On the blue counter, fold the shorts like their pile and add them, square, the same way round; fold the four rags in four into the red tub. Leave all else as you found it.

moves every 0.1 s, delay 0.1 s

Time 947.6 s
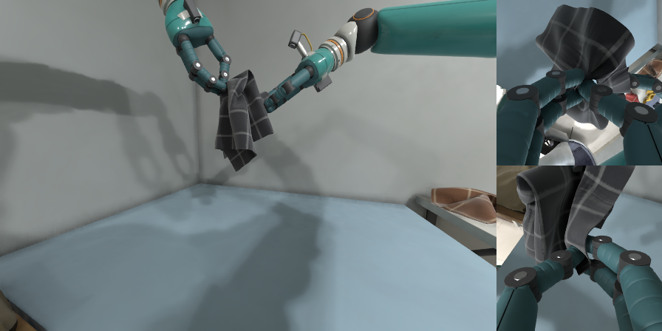C508 R513476346421561499495495600000t500497644i512503647m488500646e606468294 L486470343548587508572455553000t500508646i512497646m488497648e412443286 E495508

R505485499505501488500t500526483 L504502499493491488500
R505486499505501488500m500479488 L504503499493491488500t500470481
R505485499505501488500 L504503498493491488500
R505485499505501488500 L503503498493491488500
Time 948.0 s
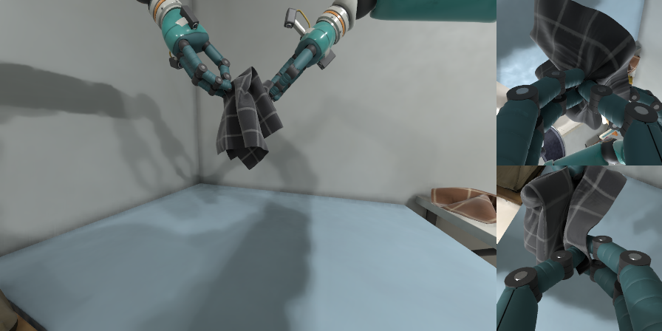C508 R516470346433574506495487599000t500497644i512503647m488500646e604459295 L489471343563578507555450567000t500507646i512497647m488497648e406448285 E495508

R505486499504501488500 L503503499493491488500
R504485500504501488500 L504504499493492488500
R504486500505501488500 L507502500492493488500
R504486499505501488500 L509500500491494488500
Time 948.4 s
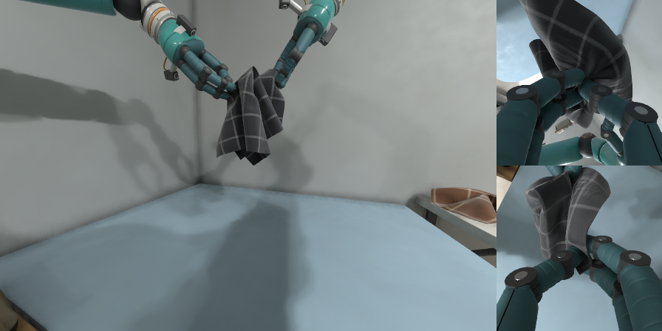C508 R518464346448584512493482598000t500498644i512504648m488500646e599450296 L491473342575566508536450579000t500507646i512497647m488497648e400453283 E495508

R505485499505502489500e491479498 L510500500490495488500
R504485500505503489500 L510500500490495488500
R503485500505503489500 L510500500490495488500
R503485500505503489500 L510501500490495488500
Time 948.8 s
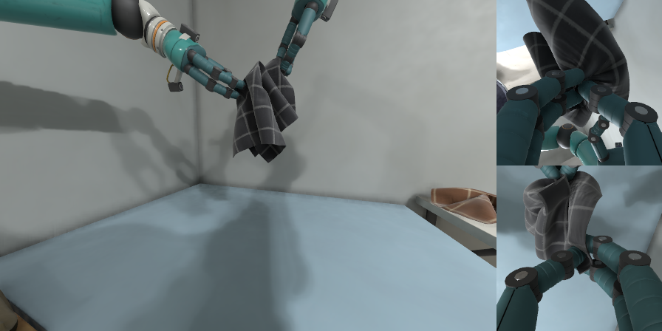C508 R520457346463591520493476597000t500498644i512504648m488500646e595442295 L496472342585552506520458588000t500507646i512497647m488497648e399459283 E495508

R504485500505503489500 L510500500490495488500
R503485500504503489500 L510500500490495488500
R503485500505503489500 L510500500490494488500
R503486500505503489500 L509500500490494489500
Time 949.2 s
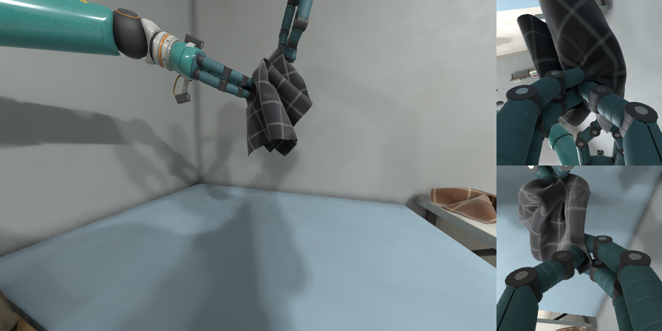C508 R522451346480594528493470595000t500498644i512504648m488500646e589435295 L501472342593537506506469595000t500507646i512496647m488497647e398466284 E495508

R503488500504503491500 L507501500492496491500
R502491499503502494500 L505501500494498493500
R502495500m500478487
L501501500499499499500
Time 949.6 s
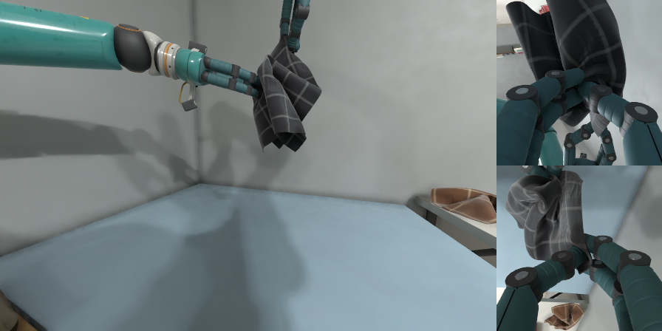C508 R524447346492594534492466594000t500499644i512504648m488500646e584430294 L504471342596525507498480598000t500507646i512497647m488497647e398471283 E495508

hold
hold
hold
hold
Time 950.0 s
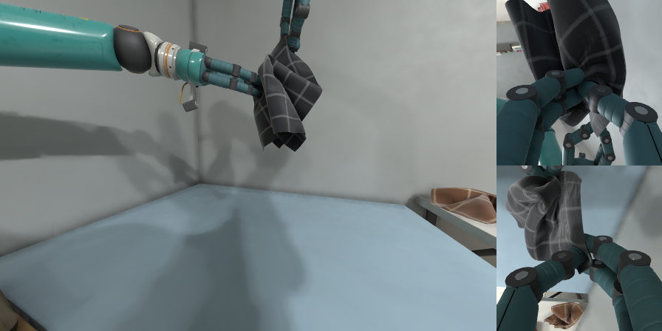C508 R524447346492594534492466594000t500499644i512504648m488500646e584430294 L504471342597525508497480598000t500507646i512496647m488497647e398471283 E495508

hold
hold
hold
hold
